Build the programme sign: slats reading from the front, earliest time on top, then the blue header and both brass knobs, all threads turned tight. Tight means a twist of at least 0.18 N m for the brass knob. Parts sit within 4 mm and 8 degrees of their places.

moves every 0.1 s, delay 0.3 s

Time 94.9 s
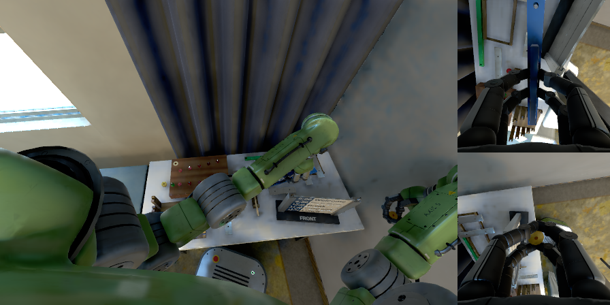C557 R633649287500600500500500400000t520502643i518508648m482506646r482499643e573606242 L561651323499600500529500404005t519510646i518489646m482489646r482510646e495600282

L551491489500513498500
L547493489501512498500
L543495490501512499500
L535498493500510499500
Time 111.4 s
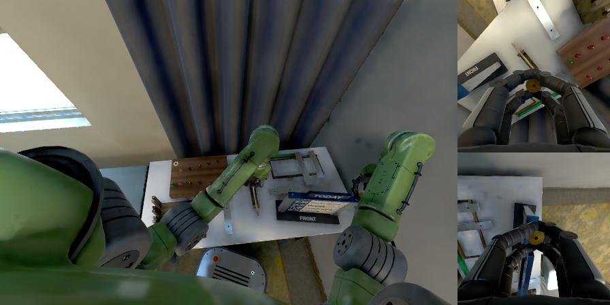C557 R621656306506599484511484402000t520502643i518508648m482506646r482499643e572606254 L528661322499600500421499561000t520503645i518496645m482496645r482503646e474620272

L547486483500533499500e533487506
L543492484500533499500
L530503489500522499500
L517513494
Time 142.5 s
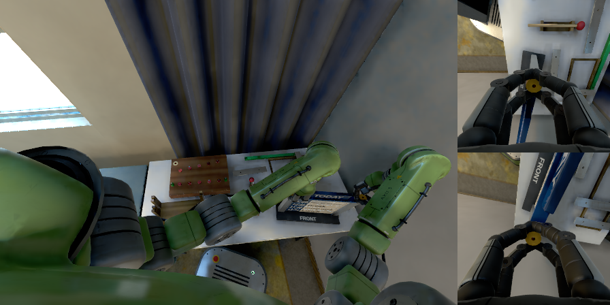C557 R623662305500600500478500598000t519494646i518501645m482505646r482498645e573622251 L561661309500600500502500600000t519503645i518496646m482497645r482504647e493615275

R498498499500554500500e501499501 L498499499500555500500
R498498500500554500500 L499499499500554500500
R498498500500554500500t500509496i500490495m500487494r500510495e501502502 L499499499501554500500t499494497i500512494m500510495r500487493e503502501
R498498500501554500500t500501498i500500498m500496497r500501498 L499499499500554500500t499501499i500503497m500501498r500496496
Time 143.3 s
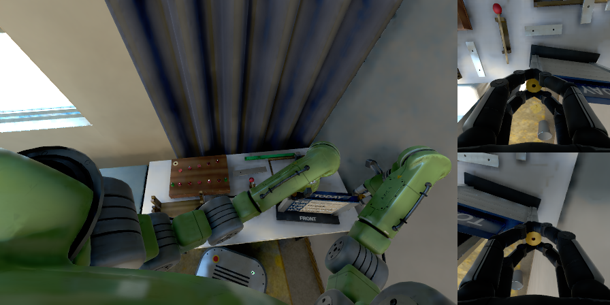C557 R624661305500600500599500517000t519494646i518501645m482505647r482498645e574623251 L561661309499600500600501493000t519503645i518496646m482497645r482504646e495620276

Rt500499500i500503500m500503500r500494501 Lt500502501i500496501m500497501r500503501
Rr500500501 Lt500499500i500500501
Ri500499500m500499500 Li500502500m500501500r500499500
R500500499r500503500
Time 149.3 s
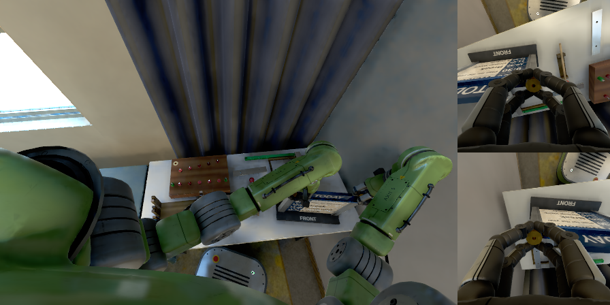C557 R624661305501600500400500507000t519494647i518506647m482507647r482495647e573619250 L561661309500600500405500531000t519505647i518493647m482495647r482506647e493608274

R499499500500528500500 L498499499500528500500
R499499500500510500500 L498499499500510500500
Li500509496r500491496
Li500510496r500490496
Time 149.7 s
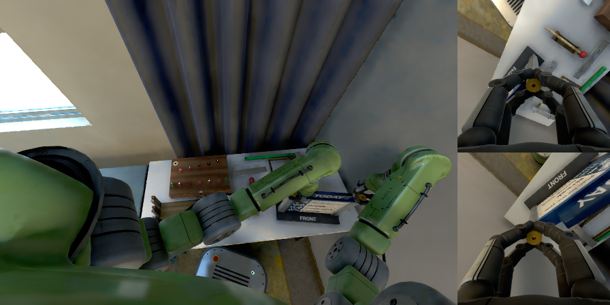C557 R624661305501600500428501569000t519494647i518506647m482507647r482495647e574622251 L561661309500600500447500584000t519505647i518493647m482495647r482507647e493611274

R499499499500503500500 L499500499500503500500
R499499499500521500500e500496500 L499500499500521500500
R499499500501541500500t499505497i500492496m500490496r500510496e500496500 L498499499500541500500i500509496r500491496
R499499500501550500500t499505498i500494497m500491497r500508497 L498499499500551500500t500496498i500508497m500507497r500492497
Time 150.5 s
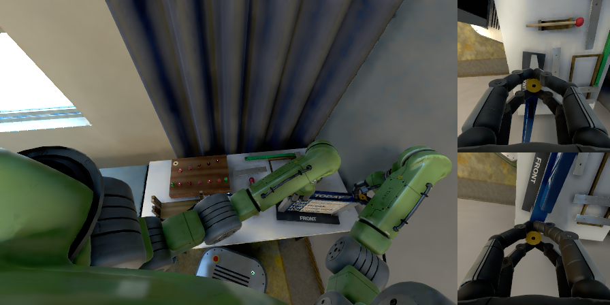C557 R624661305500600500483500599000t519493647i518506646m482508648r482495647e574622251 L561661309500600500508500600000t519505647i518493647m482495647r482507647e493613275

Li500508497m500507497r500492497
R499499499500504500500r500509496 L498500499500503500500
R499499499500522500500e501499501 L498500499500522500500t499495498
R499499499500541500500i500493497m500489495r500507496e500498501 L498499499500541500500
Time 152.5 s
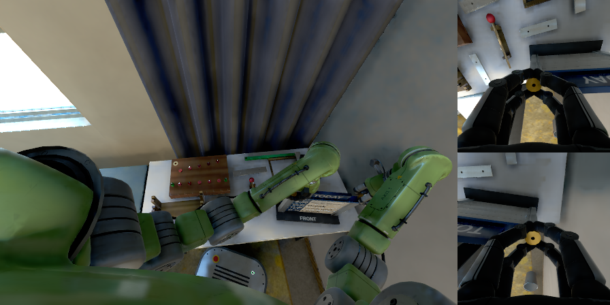C557 R624661305500600500600500503000t519494647i518506647m482509648r482497647e574624251 L561661309500600500598500478000t519505647i518493647m482495647r482507647e495622275

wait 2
Rt499503498i500496497m500491495r500504497 Lt500499499i500504498m500503498r500496498
Rt499496499i500504499m500500497r500494499 Lt500506500i500496499m500495499r500504499
Rt500491500i500509500m500506498r500488500 Lt500510500i500492500m500490500r500509500
Rt500491501i500509501m500506499r500487501 L499499499t500510500i500491500m500490500
Rt500491501i500507501r500486501 Lt500507500
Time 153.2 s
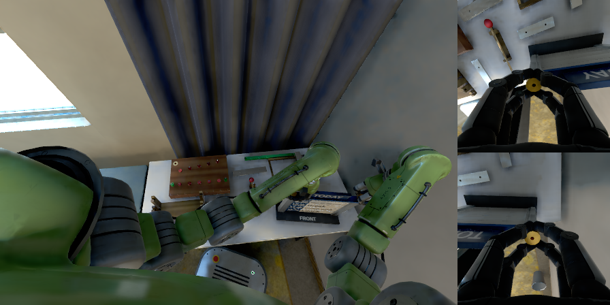C557 R624661305500600500600500498000t519494647i518506646m482510648r482497647e574624251 L561661309500600501597500475000t519505647i518493647m482495647r482507647e495622276

Rt500497500r500489501 Lt500502500r500503500
Rr500497500
Rr500501500
Rr500503500
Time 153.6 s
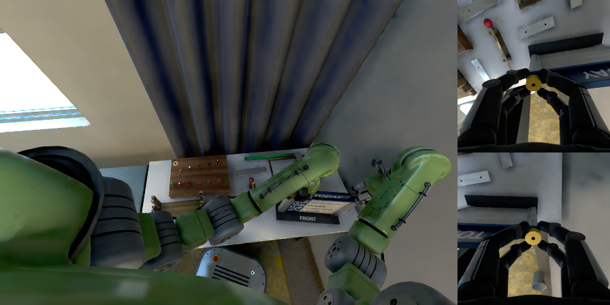C557 R624661305500600500600500499014t519485647i518514646m482515646r482486646e574624251 L561661309500600501597500475015t519516646i518485647m482485646r482515647e495622276

hold
hold
R498499499
hold
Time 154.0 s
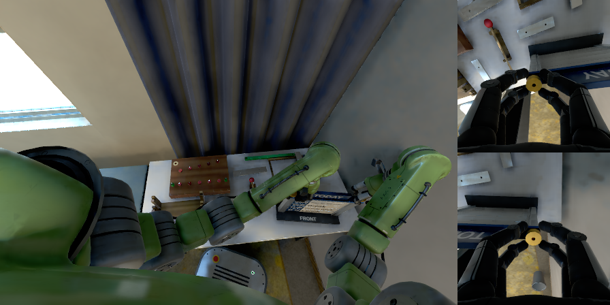C557 R624661305500600500600500499016t519484647i518516647m482516646r482483646e574624251 L561661309500600500597500475016t519516646i518484647m482484646r482516647e495622276

hold
hold
R498499499
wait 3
Ri500499500m500499500
Rt500504499i500494498m500494498r500506498 L498500500499497499500
Rt500502500i500498500m500498500r500502500 L498500500499478499500
Rt500504500i500496500m500496500r500504500 L499499500500457500500
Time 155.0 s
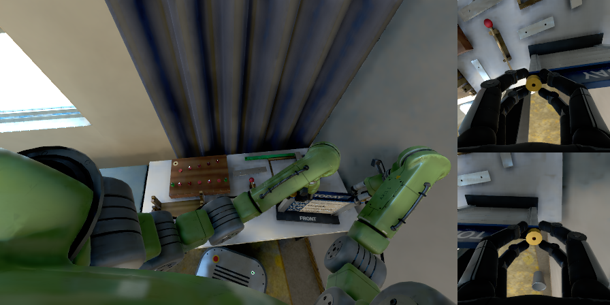C557 R623662305500600500600500499016t519484647i518516647m482516646r482484646e574624251 L561661309500600501597500475016t519516646i518484647m482484646r482516647e495622276

Rt500504501m500497501r500502501 L499499499500447500500e500495500
Rt500501500i500499500m500499500r500501500 L499499499500445500500
Rt500504499i500493498m500493498r500507498 L499499499500445500500
Rt500501500i500499500m500499500r500501500 L498499499500446500500
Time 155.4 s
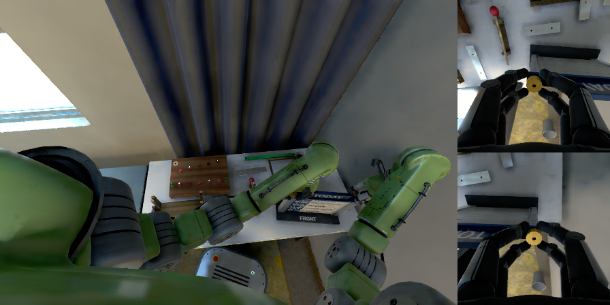C557 R623662305500600500600500499010t519486646i518513646m482513646r482487646e574624251 L561661309500600500600500507016t519516646i518484647m482484646r482516647e495621276

Rt500505498i500495498m500494498r500505498 L498499499500446500500
Rt500505498i500495497m500494497r500506497 L498500500500446500500
Rt500499501i500502501m500501501r500499501 L499500500500445500500e500494500
Ri500503502 L499499499500445500500
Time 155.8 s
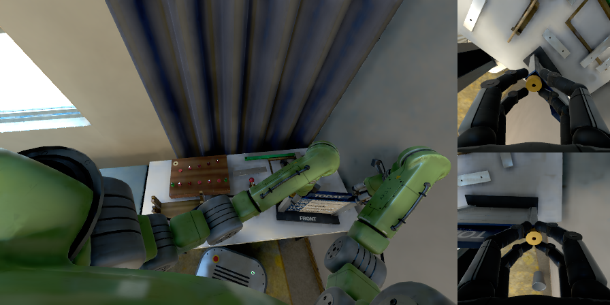C557 R624662305500600500600500499002t519490646i518509646m482509646r482491646e574624251 L561661309500600500563500578016t519516646i518484647m482484646r482516647e494618275

Rt500499500i500500501m500499500r500500501 L499499499500446500500
Rt500499500i500501501m500501500r500499501 L499499499500446499500
Rm500501500 L498499500500446500500
L498499500500446500500
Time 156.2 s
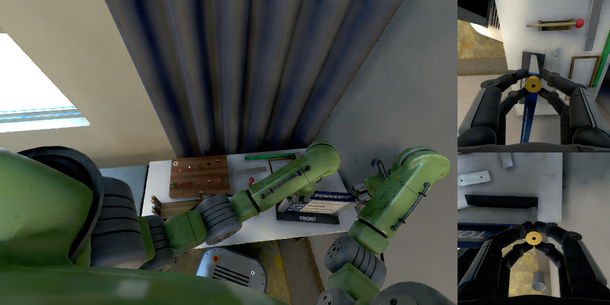C557 R624662305500600500600500499002t519491646i518509646m482509646r482491646e574624251 L561662309500600500486500599016t519516646i518484647m482484646r482516647e494615275

Ri500501500 L499500499500445500500e500494500
L499500499500445499500
L499499500500446499500
L499499499499446500500
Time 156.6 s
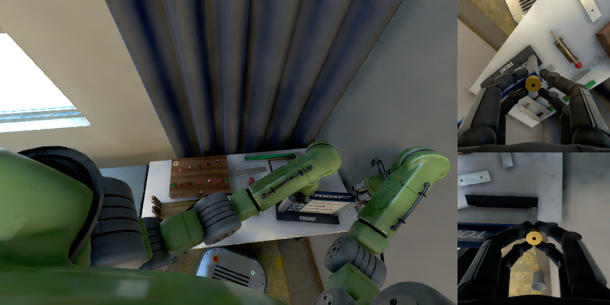C557 R624662305500600500600500499003t519490646i518510647m482510646r482490647e574624251 L561662309500600500419500558016t519516646i518484647m482484646r482516647e493611275

L498499499500446500500
L498499499500445500500
L499499499500445500500e500494500
L499499500500445499500
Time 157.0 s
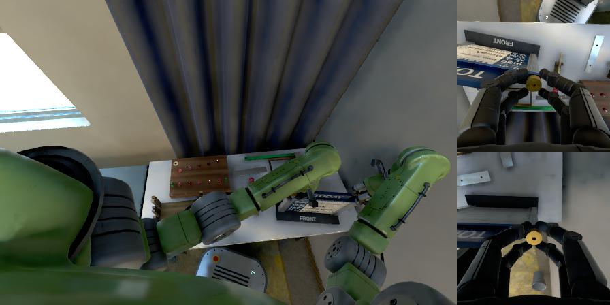C557 R624662305500600500600500499004t519490646i518510647m482510646r482490647e574624251 L561662309500600500402500481016t519516646i518484647m482484646r482516647e493608275

L499499500500446499500
L499499499500446500500
L498500499500446500500
L498499499500446500500t500497500i500503500m500502500r500497500
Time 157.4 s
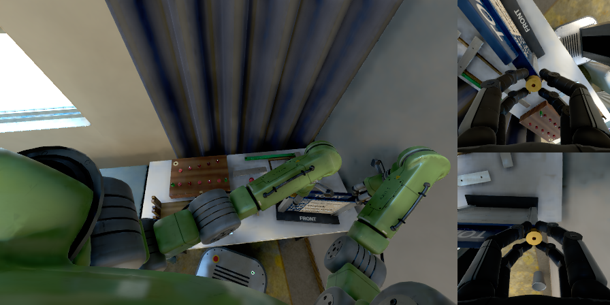C557 R624662305500600500600500499004t519490646i518510647m482510646r482490647e574624251 L561662309500600500448500415016t519516646i518484647m482484646r482516647e492604274

L499499499500445500500t500498499i500504499m500503499r500496499
L499499499500449500500t500495498i500508497m500507497r500492497e501494501
L498500500500471500500t500496500i500504500m500504500r500496500
L499499500500494500500i500503501r500497501
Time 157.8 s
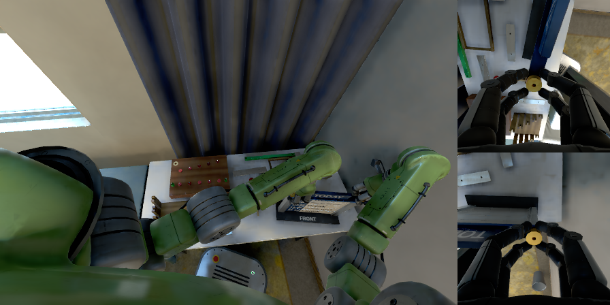C557 R624662305500600500600500499004t519490646i518510647m482510646r482490647e574624251 L561662309500600500526500403015t519515646i518484647m482484646r482516647e492600274

Li500502502m500501502r500498502
Lt500496501i500504501m500503501r500496501
Li500505500m500504501r500495500
Lt500495500i500505499m500505500r500495499
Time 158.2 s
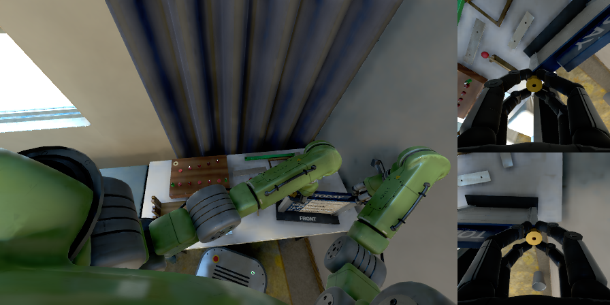C557 R624662305500600500600500499004t519490646i518510647m482510646r482490647e574624251 L561662309500600500566500425005t519511646i518490646m482489646r482510646e492598274

L498500499500503499500t500499499i500503499m500502499r500497499
L498500499500519499500t500495498i500508497m500507497r500492497
L498499500500535500500m500506497
L499499500501543500500
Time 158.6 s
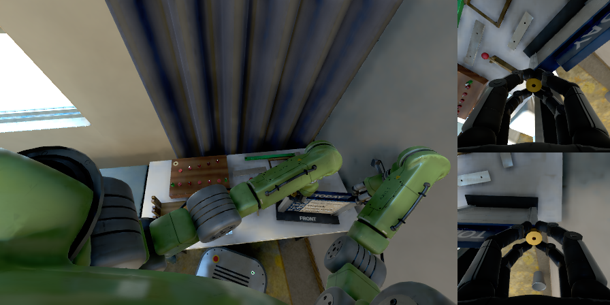C557 R624662305500600500600500499004t519490646i518510647m482510646r482490647e574624251 L561662309500600500565500424000t519507647i518493647m482492647r482507647e492598274

L499499499501544500500t500495498i500508497m500506498r500492497
L499499499500544500500i500509496m500507497r500491496
L499500499500542500500t500494498i500510496m500508497r500490496e501509501
L498499500500526500500t500494497i500511495
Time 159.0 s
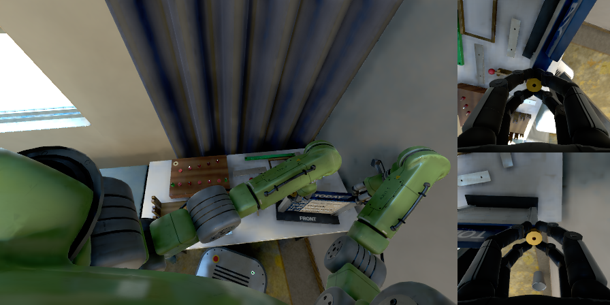C557 R624662305500600500600500499004t519490646i518510647m482510646r482490647e574624251 L561662309500600500527500404000t519506647i518494647m482493646r482506647e492600274

L498499499500509500500
Lt500495498i500509496m500507497r500491496
Lm500506497r500492496
Li500508497
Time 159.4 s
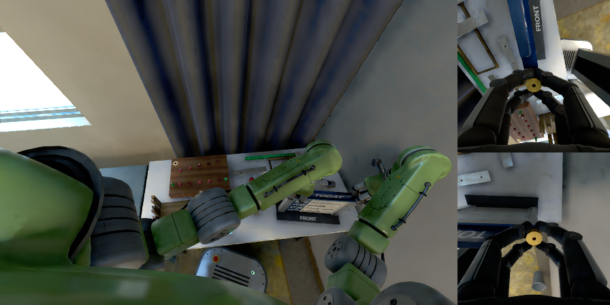C557 R624661305500600500600500499004t519490646i518510647m482510646r482490647e574624251 L561661309500600500472500404000t519506647i518494647m482493646r482505647e492602274

Lr500493497
L499499499500512500500
L499499500500533500500i500509496r500492497
L499499500500547500500
L498499499500551500500
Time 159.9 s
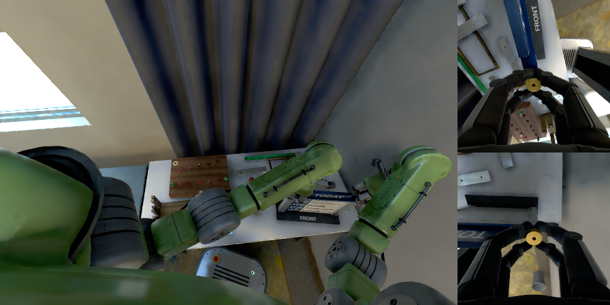C557 R623661305500600500600500499004t519490646i518510647m482510646r482490647e574624251 L561661309500600500471500404000t519506647i518494647m482493646r482505647e492602274

L498499499500541500500m500507497r500491496
L499500499500520500500t500494497i500511495m500508496r500490495
hold
L498499499500501500500t500495498i500510496m500507497r500491496
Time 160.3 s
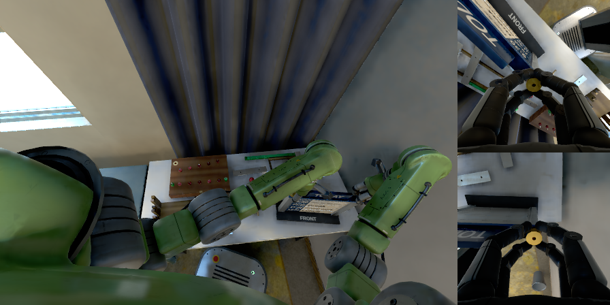C557 R624661305500600500600500499004t519490646i518510647m482510646r482490647e574624251 L561661309500600500422500438000t519506647i518494647m482493646r482505647e492605274

Lt500496498i500508496m500506498r500493497
hold
L499499500500511500500
L499499500500532499500
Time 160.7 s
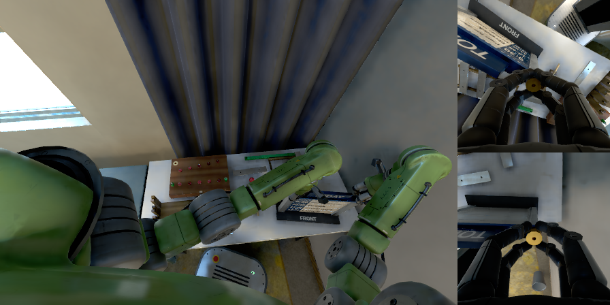C557 R624661305500600500600500499004t519490646i518510647m482510646r482490647e574624251 L561661309500600500412500453000t519506647i518494647m482493646r482505647e492605274

L498499499500547499500
L498499499501552500500
L499499499501541500500t499495498i500510496m500507497r500491496
L499499499500520500500t499494498i500511496m500508497r500490496
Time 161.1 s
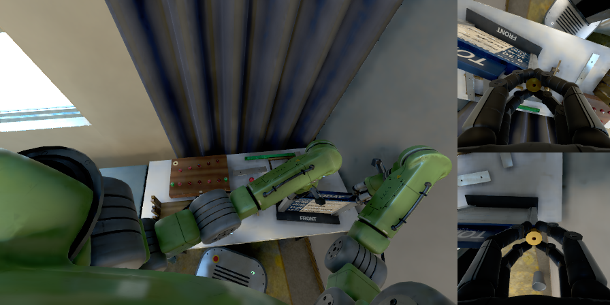C557 R623661305500600500600500499004t519490646i518510647m482510646r482490647e574624251 L561661309500600500404500473000t519506647i518494647m482493646r482505647e492606274

Lt500495498i500510496r500491496
Lt500496498i500508497m500506498r500492497
hold
L498499499500512500500
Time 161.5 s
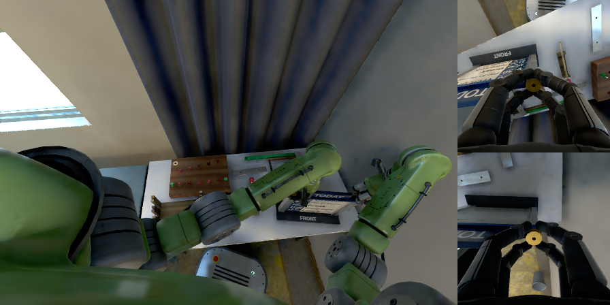C557 R623661305500600500600500499004t519490646i518510647m482510646r482490647e574624251 L561661309500600500404500529000t518506647i518494647m482493646r482505647e492609274

L498499499500532500500
L499500499500547500500
L499500499500552500500t500495498i500509496r500492496
L498499499500541500500i500510496m500507497r500491496
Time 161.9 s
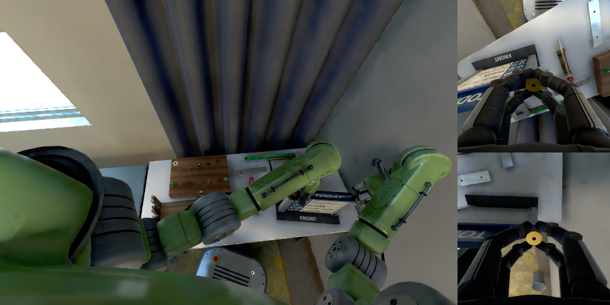C557 R623661305500600500600500499004t519490646i518510647m482510646r482490647e574624251 L561661309500600500409500542000t519506647i518494647m482493647r482505647e493609274

L498499499500520500500t500494497i500511495m500508496r500490495
Lt500495498i500510496m500507497r500491496
Li500509496r500492496
Li500508496m500506497
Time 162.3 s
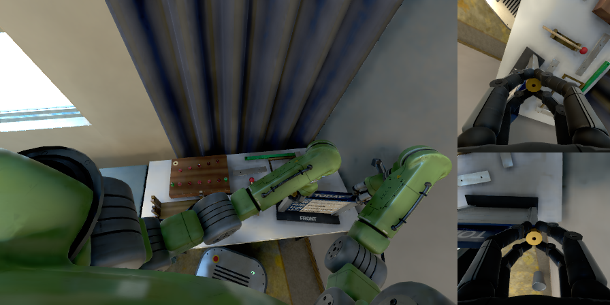C557 R623661305500600500600500499004t519490646i518510647m482510646r482490647e574624251 L561661309500600499452501588000t519506647i518494647m482493647r482505647e493611275

hold
L498499500500503500500
L498499499500522500500i500509496m500507497r500491496
L499499499501541499500r500492497
L499499499500550499500
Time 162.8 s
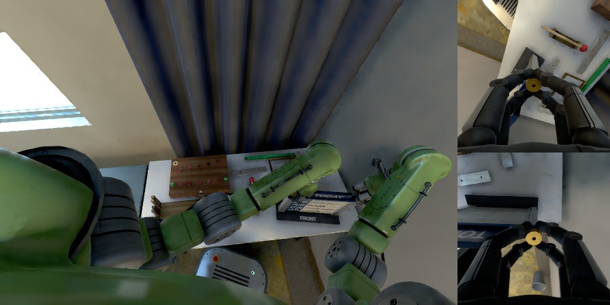C557 R623661305500600500600500499004t519490646i518510647m482510646r482490647e574624251 L561661309500600500453500589000t519506647i518494647m482493646r482505647e493611275

L498499499500549500500i500510496r500491496
L498499499500531500500t500494497m500508496r500490495
Li500511495
L498499499500502500500
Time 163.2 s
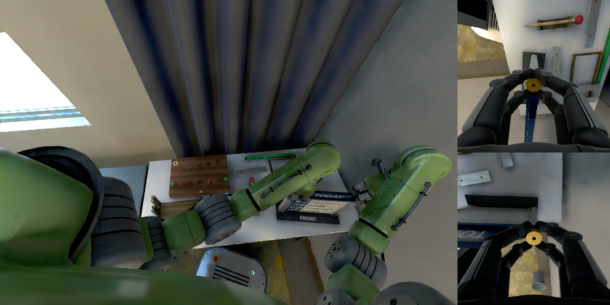C557 R623661305500600500600500499004t519490646i518510647m482510646r482490647e574624251 L561661309500600499511501599000t519506647i518494647m482493646r482506647e493614275

Lt500495498i500510496m500507497r500491496
Lt500496498i500508497m500506498r500492497
L498499500501503500500t500495498i500509496m500507497r500491496
L499499500501521500500i500510496m500508497r500490496
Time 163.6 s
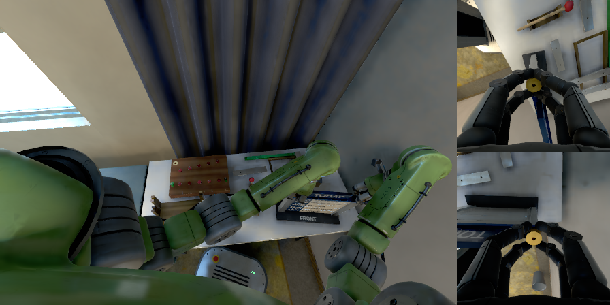C557 R623661305500600500600500499004t519490646i518510647m482510646r482490647e574624251 L561661309500600499530501596000t519506646i518494647m482494646r482506647e493614275

L498499499500541500500t500494497i500511495r500490495
L498499499500550500500
L499499500500549500500
L498499500500531500500
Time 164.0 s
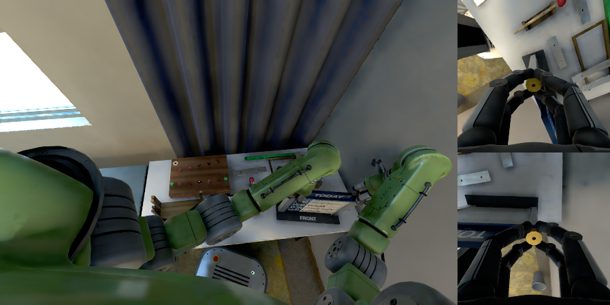C557 R623661305500600500600500499004t519490646i518510647m482510646r482490647e574624251 L561661309500600500549500587000t519506647i518494647m482494646r482506647e494615275

L498499499500511499500
Lt500495498i500509496m500507497r500491496
L498499500500500500500i500508496m500506497r500492496
Lr500492497
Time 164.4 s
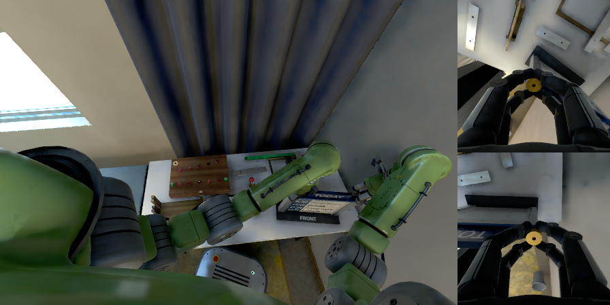C557 R623661305500600500600500499004t519490646i518510647m482510646r482490647e574624251 L561661309500600500588500547000t519506646i518494647m482494646r482506647e494617275

L499499499500503500500t500495498m500505498
L499499499500521500500i500509496m500506497r500491496
L498499500500541500500i500508497m500505498r500492497
L498499500500551500500m500506497
L499499499500549500500i500509496m500507497r500491496
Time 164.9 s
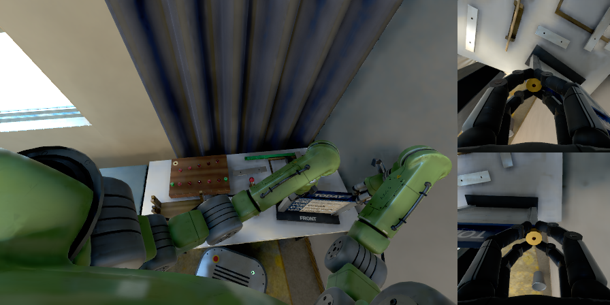C557 R623661305500600500600500499004t519490646i518510647m482510646r482490647e574624251 L561661309500600500589500545000t519506647i518494647m482494646r482506647e494618275

L499499499500530499500t500494498i500510496m500508497r500490496
L498499499500511499500t500494497i500511495r500489495
Lt500495498i500510496m500507497r500491496
Lt499496498i500508497m500505498r500492497
